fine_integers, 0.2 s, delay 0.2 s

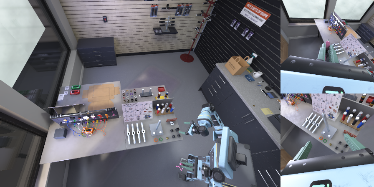R 476 -184 478, 63 -20 -75, -31 -95 -1, 108. L 487 174 654, 90 1 -43, 1 -100 0, 12. Base. Camera 801 337 1642, 15 -55 -82, -95 -32 3
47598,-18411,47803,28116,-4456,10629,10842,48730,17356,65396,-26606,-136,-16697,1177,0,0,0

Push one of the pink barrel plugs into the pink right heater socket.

47780,-18214,47741,28109,-4441,10607,10842,48931,17558,65293,-26633,-148,-16680,32,1249,1634,-233
